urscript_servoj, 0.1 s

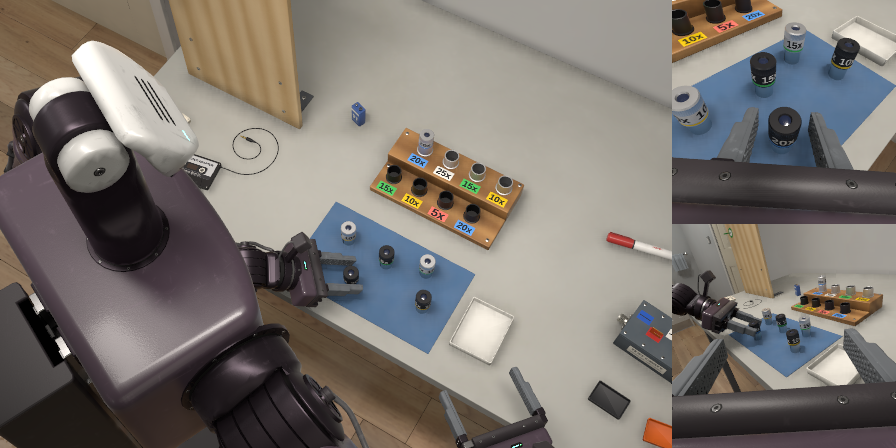R joints 17 60 -68 73 -2 67 -140, 399 -228 909, 26 96 -7, 96 -27 -11, 110. L joints -18 30 -46 92 21 -3 -161, 382 86 801, 79 -35 -50, -40 -92 0, 47. Torso joints 865. Base. Camera 2 -448 2189, 26 40 -88, 81 -58 -2
servoj([0.2953, 1.0472, -1.1815, 1.2717, -0.0432, 1.1656, -2.4512]) # right
rq_move(0) # right
servoj([-0.3164, 0.5167, -0.8021, 1.6052, 0.3737, -0.0598, -2.8048]) # left
rq_move(147) # left
set_torso([0.865])
set_base([0.000, 0.000, 0.0000])

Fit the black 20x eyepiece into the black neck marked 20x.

servoj([-0.3164, 0.5157, -0.8029, 1.6024, 0.3759, -0.0552, -2.8060]) # left
set_base([0.000, 0.000, -0.0001])
